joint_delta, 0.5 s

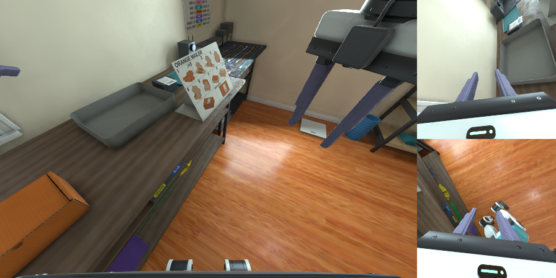R joints 137 48 -102 112 -53 99 -56, 349 -200 1093, 0 0 -100, -87 -49 0, 60. L joints 112 94 -86 108 -111 56 -20, 542 547 1149, 88 17 -43, -19 -72 -67, 50. Torso joints 308. Base. Head 0 47. Camera 150 1 1277, 68 0 -73, 0 -100 0

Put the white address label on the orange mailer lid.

R501500500500501501500500 L500501500502499500501500 B597486346 E499499
